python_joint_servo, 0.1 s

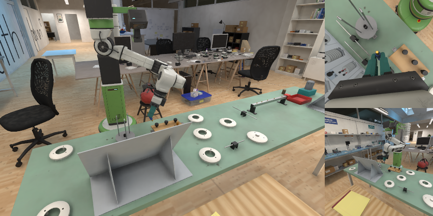R joints -81 67 85 87 -88 -98 -72, 718 205 168, -12 -35 -93, -91 41 -4, 13. Torso joints 509. Base. Camera 1509 46 616, -86 24 -45, 27 96 0
arm.servo_j([-1.420, 1.172, 1.488, 1.524, -1.540, -1.715, -1.249])
arm.gripper.move(0.013)
torso.move(0.509)
base.move(0.000, 0.000, 0.000)

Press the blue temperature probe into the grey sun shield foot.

arm.servo_j([-1.352, 1.154, 1.450, 1.399, -1.654, -1.778, -1.237])
arm.gripper.move(0.000)
